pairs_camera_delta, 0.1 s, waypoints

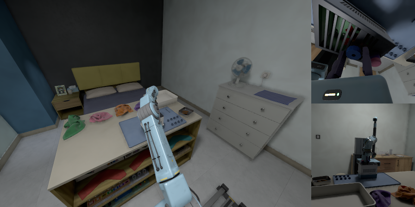R -26 74 942, 0 86 50, 31 -48 82, 41. Base. Camera 729, 0 -86 -50

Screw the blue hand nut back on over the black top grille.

position x=-6 y=-1 z=+1 rotation rx=-0.2 ry=-13.4 rz=-7.3 | base forward=+0 left=+0 turn_left=+0.0
